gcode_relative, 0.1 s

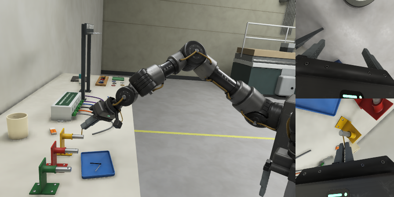R 582 -760 911, 45 -60 -66, 88 19 42, 5. L 494 -71 917, 0 0 -100, 0 100 0, 110. Camera 1090 -66 1278, -76 -59 -27, -63 77 9

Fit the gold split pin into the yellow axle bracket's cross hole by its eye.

T1 G91 G1 X-0.1 Y0.3 Z-0.5 A0.0 B0.0 C0.0 S0.0
